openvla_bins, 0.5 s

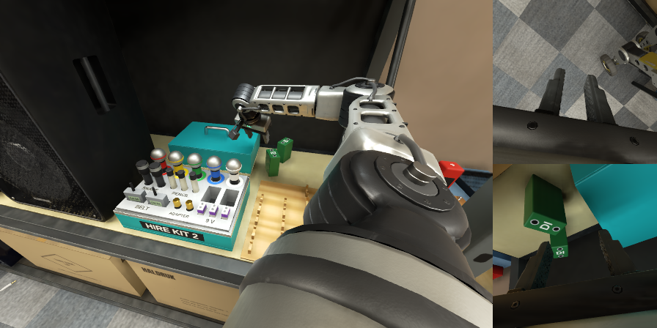R 45 -100 709, 24 39 89, -87 -33 38, 59. L -410 427 -92, -7 63 78, 97 -15 20, 26. Base. Head -58 37. Camera 1340, 0 -80 -60

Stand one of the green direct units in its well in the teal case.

196 117 187 119 161 152 136 128 128 128 128 128 128 60 128 128 128 128 128
